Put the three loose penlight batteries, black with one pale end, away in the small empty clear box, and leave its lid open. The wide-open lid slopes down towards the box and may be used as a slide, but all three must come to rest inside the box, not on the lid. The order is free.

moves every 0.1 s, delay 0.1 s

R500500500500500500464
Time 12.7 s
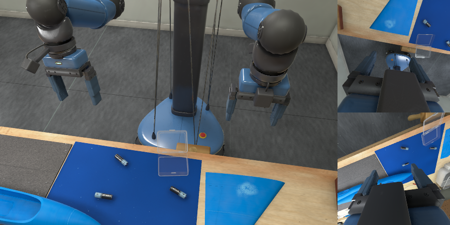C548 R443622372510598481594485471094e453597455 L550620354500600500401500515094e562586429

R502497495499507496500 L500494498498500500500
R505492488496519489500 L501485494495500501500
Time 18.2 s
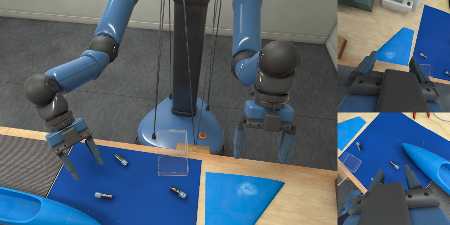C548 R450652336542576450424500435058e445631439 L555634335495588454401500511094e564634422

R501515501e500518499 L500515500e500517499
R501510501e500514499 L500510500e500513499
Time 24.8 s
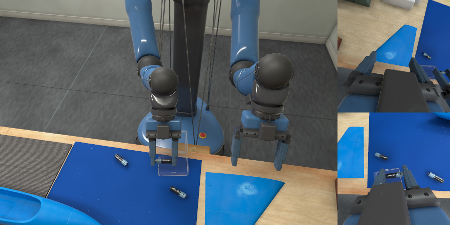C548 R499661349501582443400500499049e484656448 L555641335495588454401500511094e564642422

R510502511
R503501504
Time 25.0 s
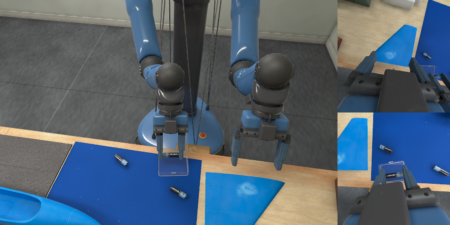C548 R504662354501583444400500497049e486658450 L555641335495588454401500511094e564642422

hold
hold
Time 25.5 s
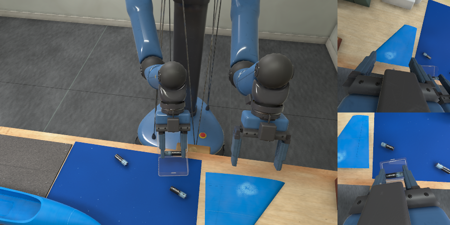C548 R504662355502583445400500497049e486659451 L555641335495588454401500511094e564642422

R500515500
R500515500
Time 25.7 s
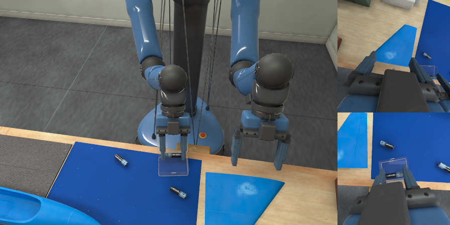C548 R505666355501583445400500497049e486660452 L555641335495588454401500511094e564642422

R500513501
R500509501
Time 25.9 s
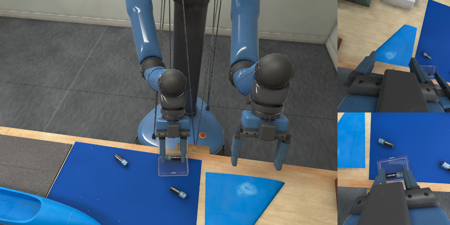C548 R505669355501583445400500497049e485661453 L555641335495588454401500511094e564642422

R500505501
R500502500
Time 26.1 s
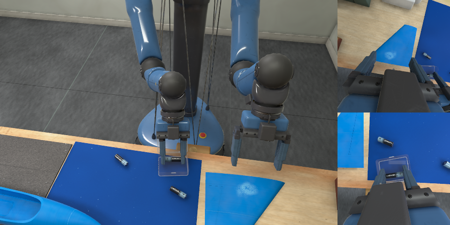C548 R505671355501583445400500497049e485662454 L555641335495588454401500511094e564642422

hold
hold
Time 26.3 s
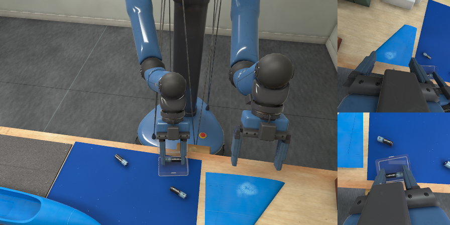C548 R505671355501583445400500497049e485663454 L555641335495588454401500511094e564642422

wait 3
R500499501
hold
hold
R500499500
hold
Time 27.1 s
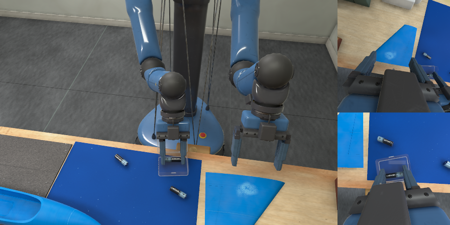C548 R505671355501583445400500497049e485663454 L555641335495588454401500511094e564642422

R500499500500500500510
R500500500501500500506
hold
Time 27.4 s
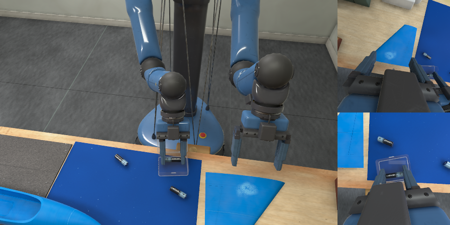C548 R505671355501583445400500497049e485663454 L555641335495588454401500511094e564642422

hold
R500492501
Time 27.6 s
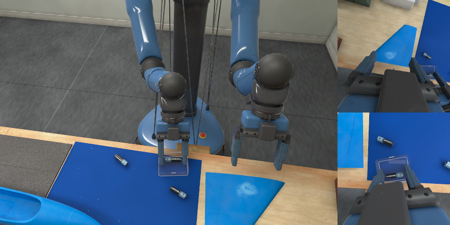C548 R505671355501584446400500497057e485662453 L555641335495588454401500511094e564642422

R499477501
R488470503500506500500
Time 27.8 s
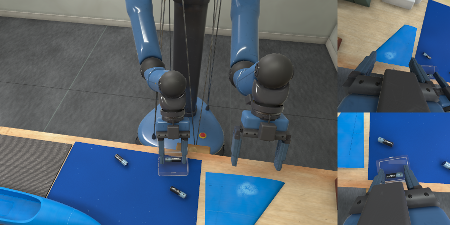C548 R505669355501584446400500497055e485662453 L555641335495588454401500511094e564642422

R469473506501517500500
R457480509502525500500
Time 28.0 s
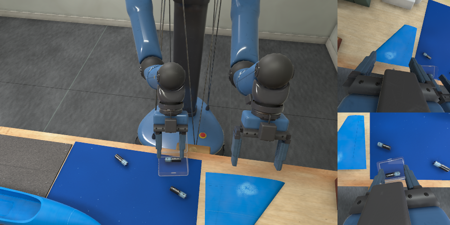C548 R501662356497584446400500505055e485659451 L555641335495588454401500511094e564642422

R454486509503530499500
R454492509503531499500
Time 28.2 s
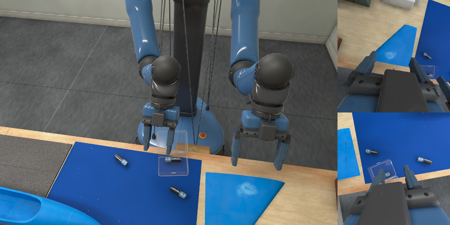C548 R491658358487585449403500525055e484658449 L555641335495588454401500511094e564642422

R455495509503529499500
R460498508502524499500
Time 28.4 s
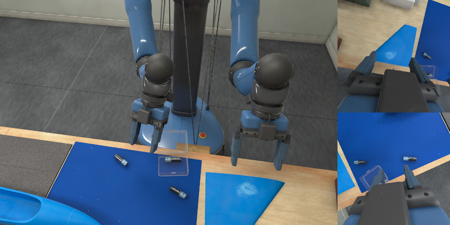C548 R480657360477586455412500547055e482656448 L554641335495588454401500511094e564642422

R468501506501516500500
R479502504501509500500
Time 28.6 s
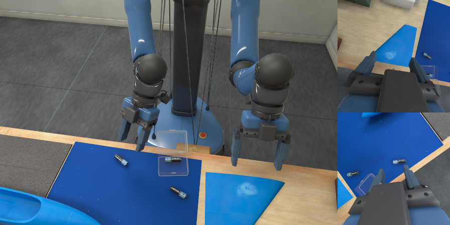C548 R472656361470587461421500561055e480655446 L555641335495588454401500511094e564642422

R491501502
hold
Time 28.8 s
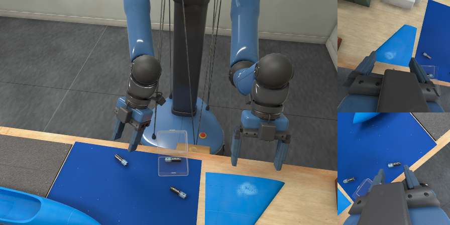C548 R468657362468587463424500565055e478655446 L554641335495588454401500511094e564642422

hold
hold
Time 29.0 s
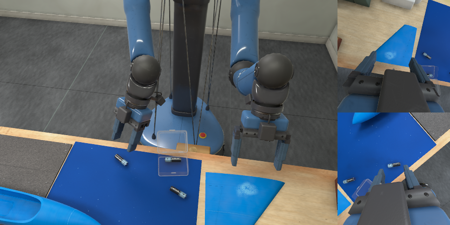C548 R468657362468587463424500565055e478655446 L555641335495588454401500511094e564642422

R498508497500500500510
R495517494
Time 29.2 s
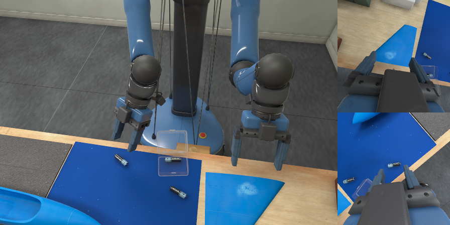C548 R468657362468587463424500565055e478655446 L555641335495588454401500511094e564642422

R493521492
R492522492
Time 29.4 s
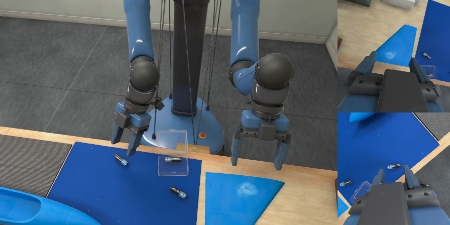C548 R467662360468587463424500565059e477656447 L555641335495588454401500511094e564642422

R493520493
R495517494
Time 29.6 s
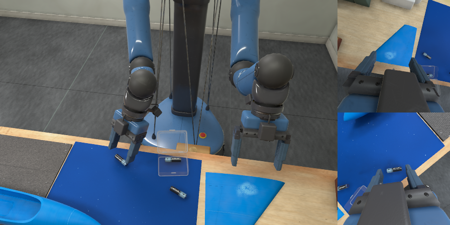C548 R465667358468587463424500565065e476657447 L554641335495588454401500511094e564642422

R496513495
R497509497
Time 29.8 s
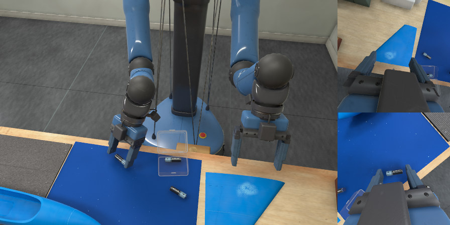C548 R464670357468587463424500565065e475658448 L554641335495588454401500511094e564642422

hold
hold
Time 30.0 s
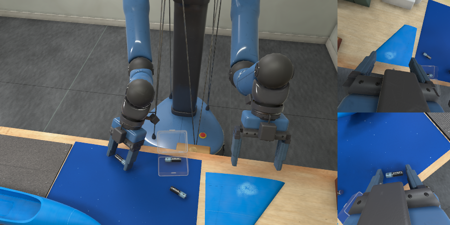C548 R463672356468587463424500565065e475658448 L555641335495588454401500511094e564642422

R500499500
hold
R500500500500500500470
hold
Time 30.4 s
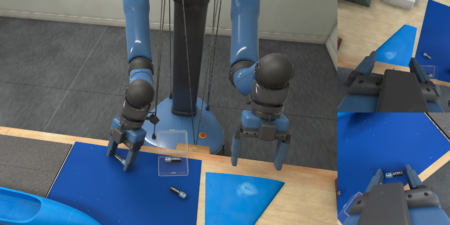C548 R463672356468587463424500565065e475658448 L555641335495588454401500511094e564642422

R500499500
hold
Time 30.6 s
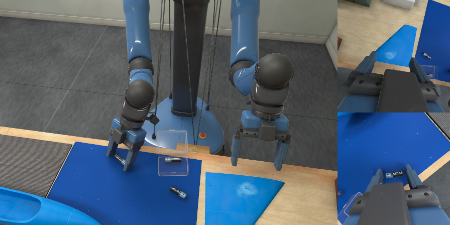C548 R463672356468587463424500565059e475658448 L555641335495588454401500511094e564642422

hold
hold
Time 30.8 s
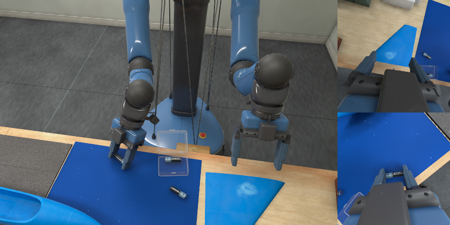C548 R463672356468587463424500565049e475658448 L555641335495588454401500511094e564642422

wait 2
R508490499500497500500
R519481498500492500500
R533480497500484500500
